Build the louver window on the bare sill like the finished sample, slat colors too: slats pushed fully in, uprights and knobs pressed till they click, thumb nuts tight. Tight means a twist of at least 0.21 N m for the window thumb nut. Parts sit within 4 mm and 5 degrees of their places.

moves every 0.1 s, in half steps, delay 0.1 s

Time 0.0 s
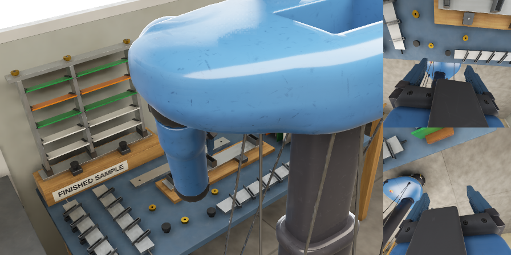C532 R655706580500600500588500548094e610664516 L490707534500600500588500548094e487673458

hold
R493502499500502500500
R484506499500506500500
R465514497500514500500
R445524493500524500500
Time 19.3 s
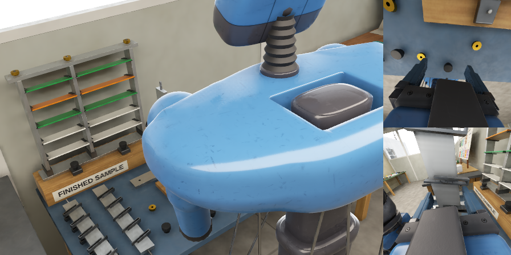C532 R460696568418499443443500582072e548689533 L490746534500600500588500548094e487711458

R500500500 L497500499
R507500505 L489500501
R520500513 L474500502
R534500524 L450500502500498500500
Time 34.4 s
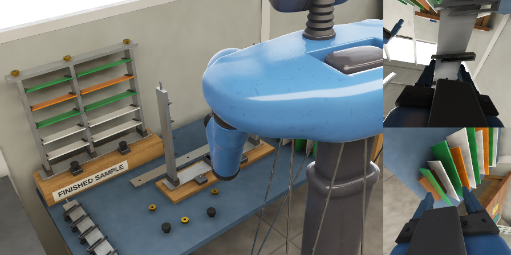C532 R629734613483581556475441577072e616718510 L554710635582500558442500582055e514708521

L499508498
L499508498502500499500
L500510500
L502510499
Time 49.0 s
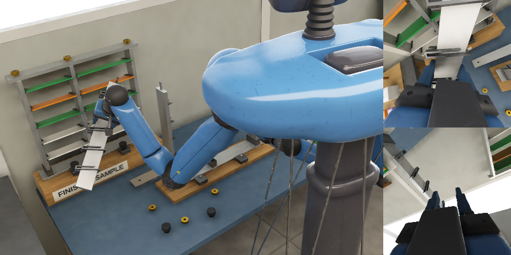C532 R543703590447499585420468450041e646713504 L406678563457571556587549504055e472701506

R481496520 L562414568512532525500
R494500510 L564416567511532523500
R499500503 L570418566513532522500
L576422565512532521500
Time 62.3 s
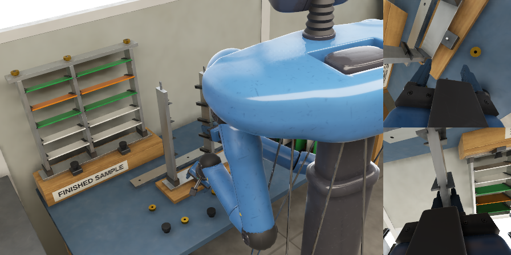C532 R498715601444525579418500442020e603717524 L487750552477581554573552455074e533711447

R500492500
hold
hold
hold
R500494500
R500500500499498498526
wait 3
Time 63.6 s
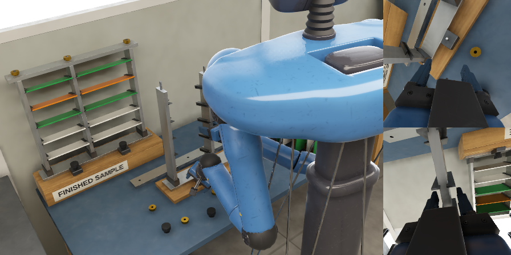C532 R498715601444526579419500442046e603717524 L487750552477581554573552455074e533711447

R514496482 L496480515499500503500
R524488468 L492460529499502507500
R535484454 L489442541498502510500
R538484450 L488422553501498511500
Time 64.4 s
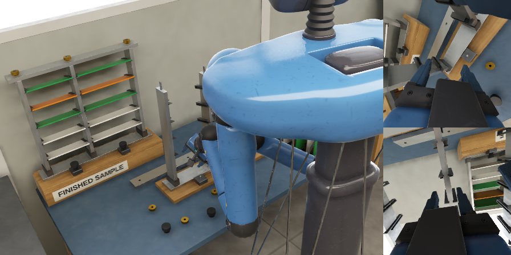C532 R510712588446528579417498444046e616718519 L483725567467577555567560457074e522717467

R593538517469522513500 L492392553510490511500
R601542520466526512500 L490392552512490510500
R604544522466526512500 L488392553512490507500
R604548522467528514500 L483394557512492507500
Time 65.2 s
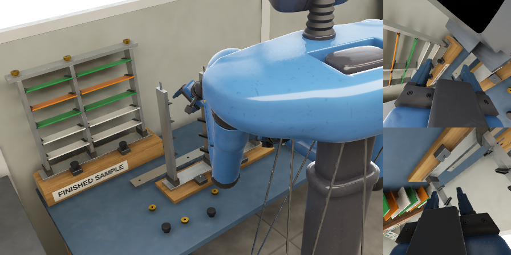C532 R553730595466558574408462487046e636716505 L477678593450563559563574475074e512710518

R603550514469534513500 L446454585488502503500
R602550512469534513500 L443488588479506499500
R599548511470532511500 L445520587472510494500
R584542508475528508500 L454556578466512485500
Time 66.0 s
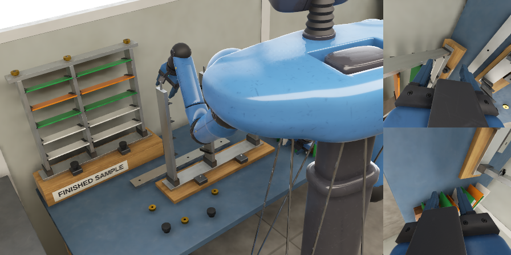C532 R592749600481580557423452542046e628714491 L457685626465587535566550444068e497685547

L521624497466512472500
R502498499499500498500 L528624484471512477500
L531620476477514480500
L530614470483514484500
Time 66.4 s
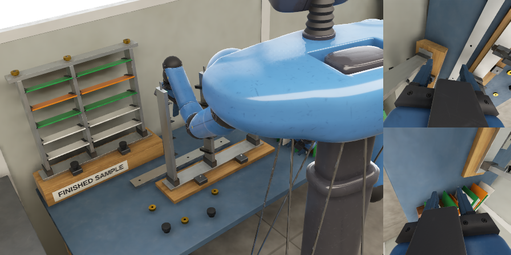C532 R593750600482581555424453544046e627714492 L461711627486598513567519428068e494682549

L526612463488512488500
L524610459491510491500
L522608458494510492500
L517598463496506495500
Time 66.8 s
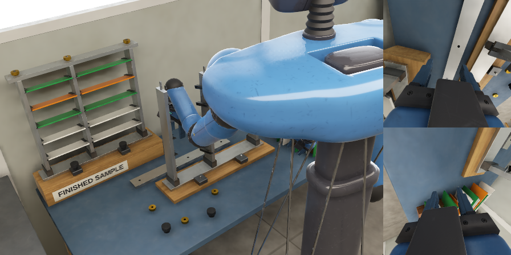C532 R593750600482581555424453544046e627714492 L467737619497600502561504421068e495689543

L514588469498504496500
R500500500 L507570483
L502554495
L502530499
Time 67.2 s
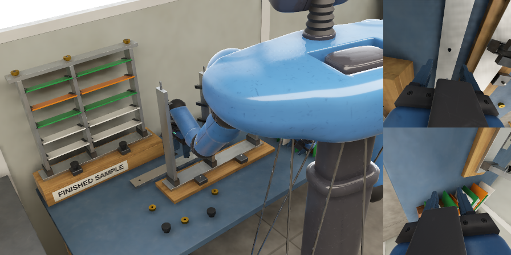C532 R593750600482581555424453544046e627714492 L470757613500600500558500418068e497695537

L500512500
hold
hold
hold
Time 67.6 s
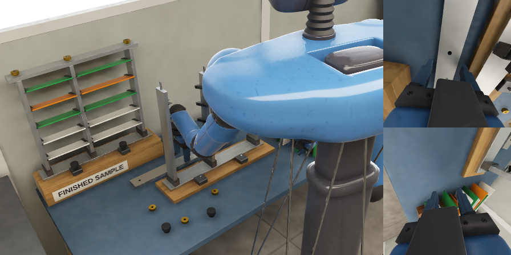C532 R593750600482581555424453544046e627714492 L470761613500600501558500418068e497695537

hold
hold
R500502500
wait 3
L501508497498500501500
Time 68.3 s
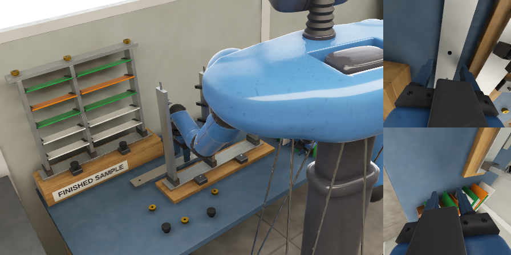C532 R593750600482581555424453544046e627714492 L470761613500600501558500418068e497695537

L501518497
L502524499
L500526500
L500518500500502500500
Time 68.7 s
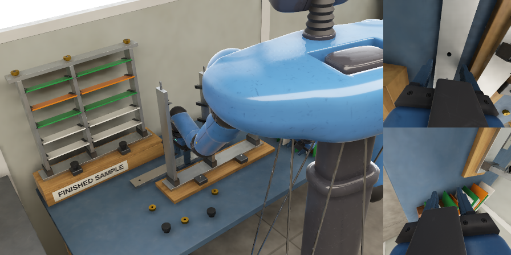C532 R593750600482581555424453544046e627714492 L470764612500600500558500418068e497694538

L500508500
hold
hold
L500500500500500500460
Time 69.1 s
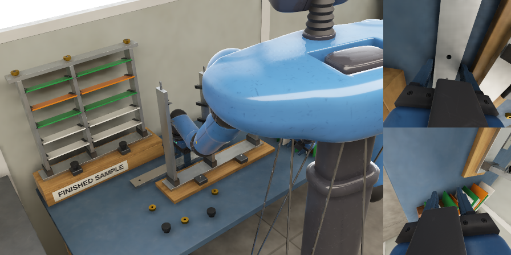C532 R593750600482581555424453544046e627714492 L470767612500600500557500418068e497694538

L500500500500500500460
L500498500500500500460
L500498500500500500460
L500500500500500500490
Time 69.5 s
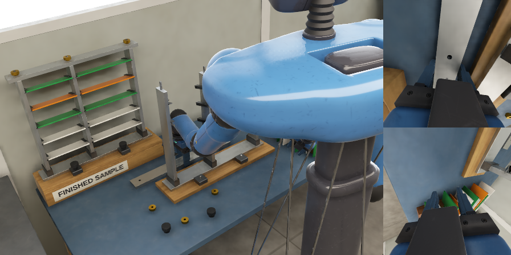C532 R593750600482581555424453544046e627714492 L470767612500600500557500418056e497694538

L500500500500500500490
L500500500500500500490
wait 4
L500488500
L500474500
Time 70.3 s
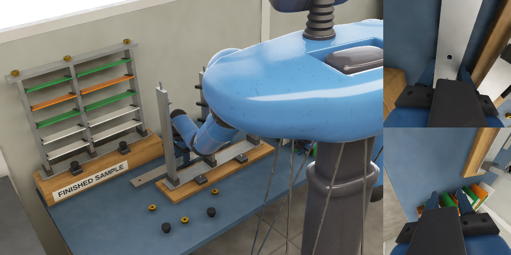C532 R593750600482581555424453544046e627714492 L470767612500600500557500418055e497694538

L500448504
L502424508502498499500
L504402522505496497500
L504392536509494496500
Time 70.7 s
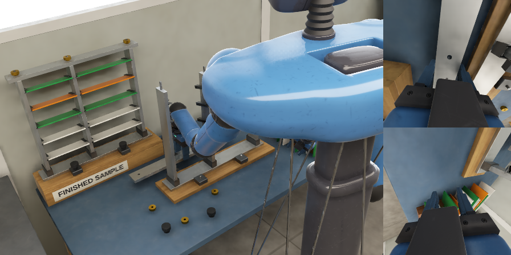C532 R593750600482581555424453544046e627714492 L470759613500600500557500418055e497695538

L504386545511492495500
L504388549513490494500
L504388554514490493500
L506388553514490493500
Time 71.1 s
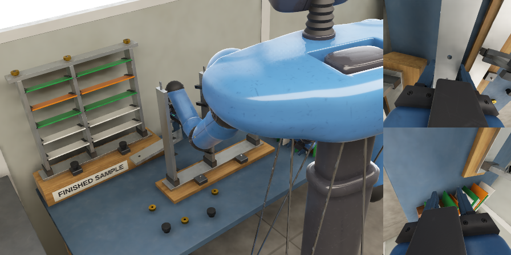C532 R593750600482581555424453544046e627714492 L471733622504600509563505422055e495689543

L507386550514490493500
L506386548513490491500
L508386547513490491500
L511386546515490490500
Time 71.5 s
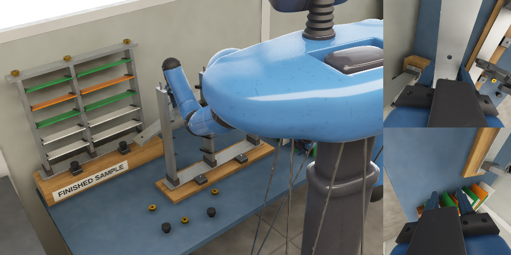C532 R593750600482581555424453544046e627714492 L472708634508598520569509429055e493678551

L515384544516490492500
L518382540516490492500
L524384540515490490500
L529386537515490490500
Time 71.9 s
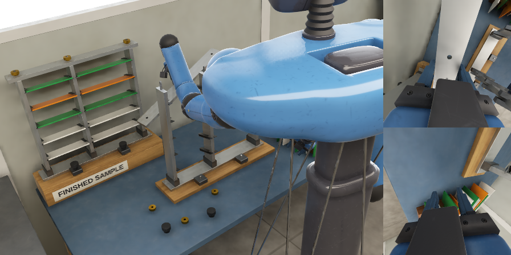C532 R593750600482581555424453544046e627714492 L475682644513594532576511436055e491665558

L536384533517492489500
L543386528517494489500
L553390525517494489500
L562394523517496489500
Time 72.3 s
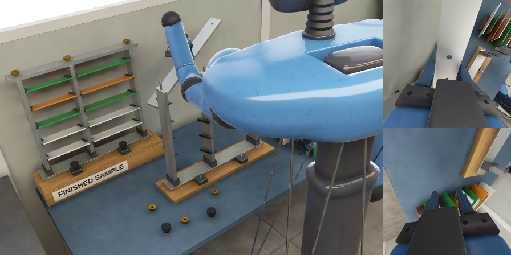C532 R593750600482581555424453544046e627714492 L483657652518588544581512443055e492652564

L573400518518498491500
L584408512520500490500
L593420503520502490500
L600428495519504489500
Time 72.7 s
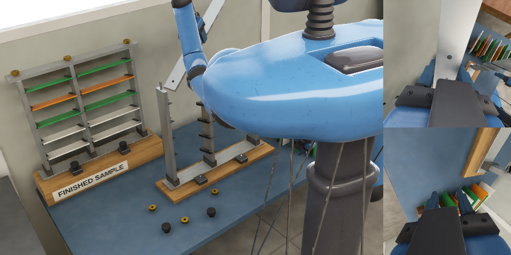C532 R593750600482581555424453544046e627714492 L499636656523580556583513446055e498645567

L608446485521506488500
L614464473522508489500
L611488459520512490500
L605508446517514489500
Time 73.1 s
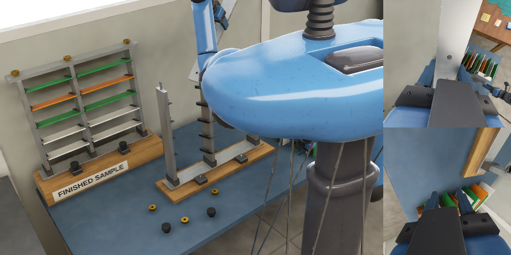C532 R593750600482581555424453544046e627714492 L523624653532568566583515446055e509649568

L591534435513514489500
R500498500 L576552427511512490500
L558566423508512494500
L541578420505510496500
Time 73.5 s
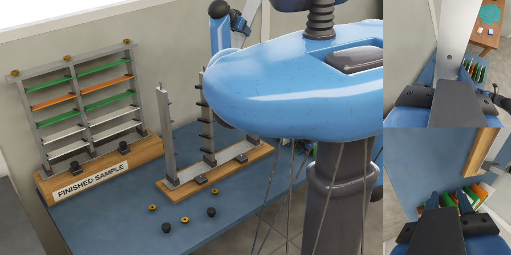C532 R593750600482581555424453544046e627714492 L544630639543557570578515440055e518668562

L527586420501508497500
L515590421499508498500
L502594423497506499500
L494596425496502500500
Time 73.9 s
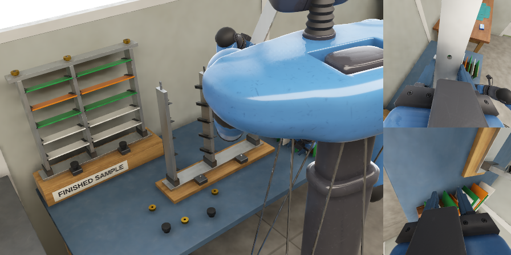C532 R593750600482581555424453544046e627714492 L551648621549554569575514435055e521689547

L484598427494500501500
L476600429493500504500
L468600431494498505500
L463598434493496508500
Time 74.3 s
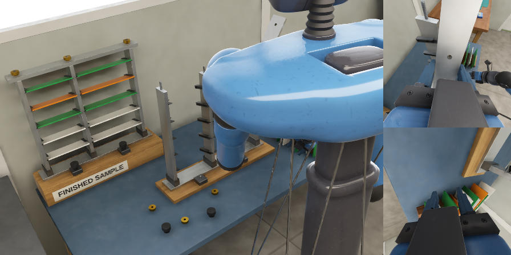C532 R593750600482581555424453544046e627714492 L548669605550556566574513434055e518706526

L456596437492492511500
L450594440492492511500
L444592441494490514500
L439590443493490517500
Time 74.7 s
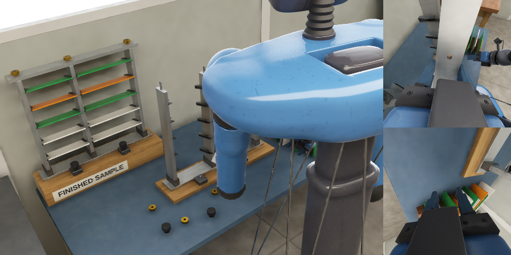C532 R593750600482581555424453544046e627714492 L538691591543563565576514437055e517716501

L433588446493490521500
L427586447494488525500
L424582446494488528500
L422580445493490530500
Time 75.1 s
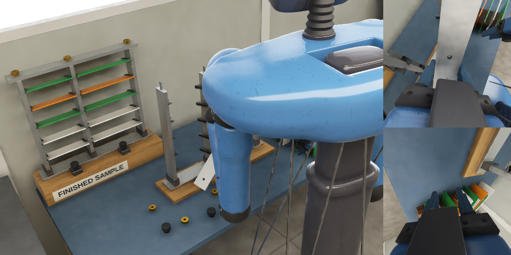C532 R593750600482581555424453544046e627714492 L523711579527571565578524442055e518718478

L417576445493492535500
L414572442493494539500
L414566438491496540500
L416560437489498541500
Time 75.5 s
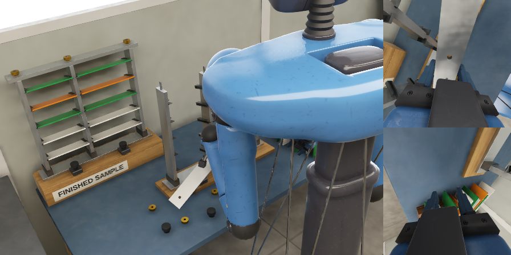C532 R593750600482581555424453544046e627714492 L505729566503578562572541444055e524716460

L430548443489500537500
L446536453491500531500
L464522467493500521500
L480512481495500512500
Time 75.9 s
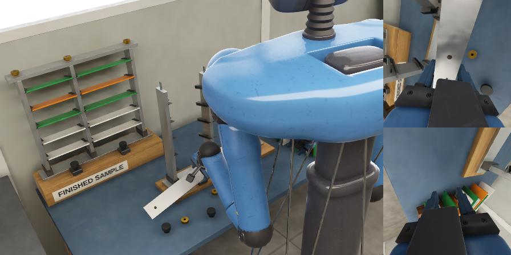C532 R593750600482581555424453544046e627714492 L490740554481581556558555440055e531712450

L489504492498500505500
hold
hold
hold
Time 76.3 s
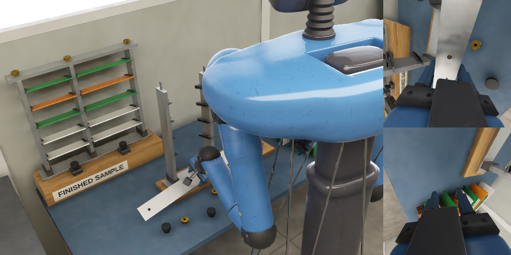C532 R593750600482581555424453544046e627714492 L487742551477581554555557439055e532711448

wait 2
R500496500 L500492500
R500488500e500486500 L500484500e497488499
R500478500e500474500 L500476500e499474498
R500470500e499468498 L500470500e499468498
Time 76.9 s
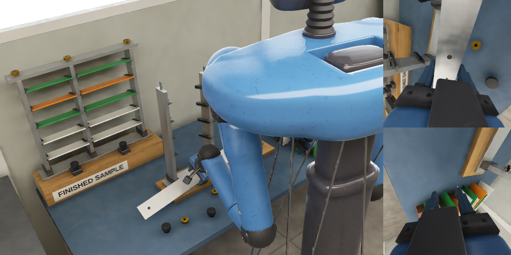C532 R593748600482581555424453544046e627713492 L487740551477581554555557439055e532710448

R502464499e500464500 L502464499e499464498
R502456499e500460500 L502454499e499460498
R500450500e500460500 L500448500e498460501
R500452500e500460500 L500450500e498460501
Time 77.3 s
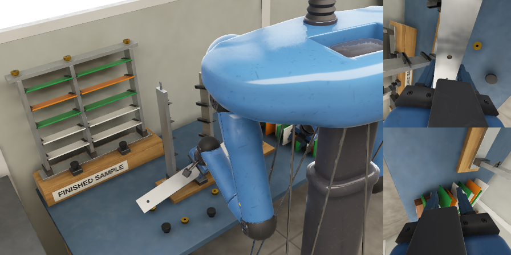C532 R593739600482581555424453544046e627705492 L487731551477581554555557439055e532702448

R500456500e500460500 L500454500e500460500
R500458500e500460500 L500458500e500460500
R500458500e500460500 L500458500e500460500
R500458500e500460500 L500456500e499460498
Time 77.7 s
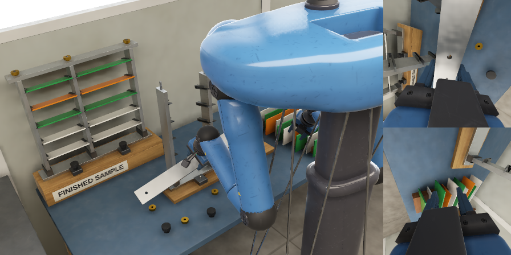C532 R593730600482581555424453544046e627696492 L487722551477581554555557439055e532694449

R500462500e500460500 L502458499e499460498
R500464500e500460500 L501462497e501460497
R500460500e500460500 L499460498e499460498
R500460500e500460500 L500458500e500460500
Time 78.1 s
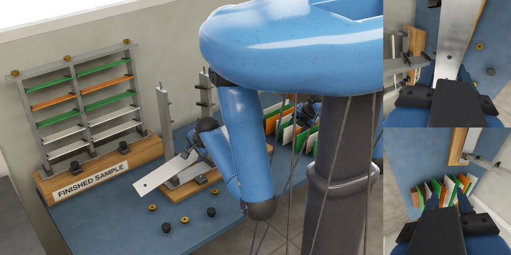C532 R593721600482581555424453544046e627687492 L487713551477581554555557439055e532685449

R500458500e500460500 L500456500e498460501
R500460500e499460498 L500458500e499460498
R502462499e501460497 L500460500e499460498
R502460499e499460498 L502458499e499460498
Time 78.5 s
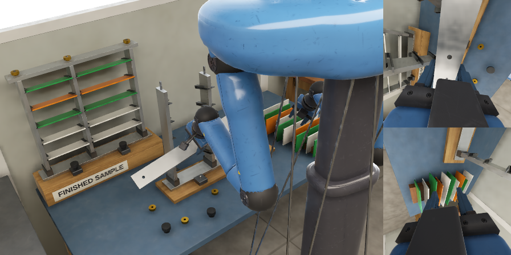C532 R593711600482581555424453544046e627678492 L487703551477581554555557439055e532676449

R500460500e500460500 L502458499e499460498
R500458500e500460500 L500458500e499460498
R499458498e500460500 L500458500e500460500
R500460500e500460500 L499458498e500460500
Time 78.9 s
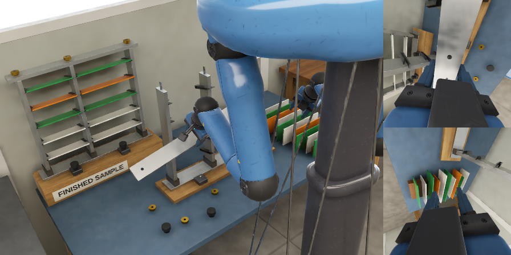C532 R593702600482581555424453544046e627669492 L487694551477581554555557439055e532667449

R500460500e500460500 L499458498e499460498
R500462500e500460500 L502460499e499460498
R500462500e499460498 L502460499e499460498
R502462499e499460498 L500460500e499460498
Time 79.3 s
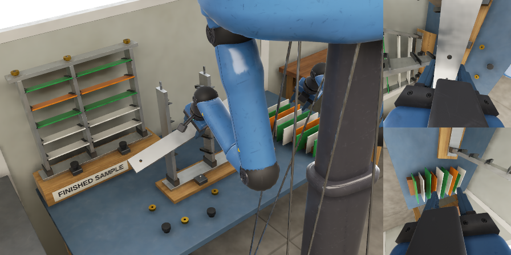C532 R593695600482581555424453544046e627660492 L487686551477581554555557439055e532658449

R502458499e499460498 L500458500e500460500
R500458500e500460500 L500456500e500460500
R500462500e500460500 L500460500e499458498
R500468500e501458497 L502466499e500458496
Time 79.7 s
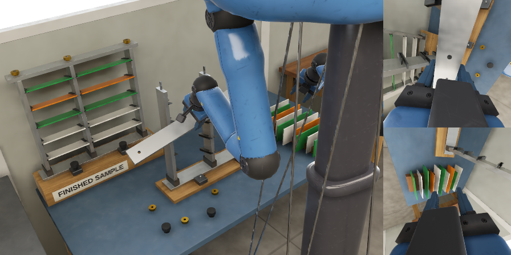C532 R593685600482581555424453544046e627651492 L487676551477581554555557439055e532649449

R500476500e501464497 L502474499e500464496
R499484498e501478497 L499482498e501478497
hold
hold
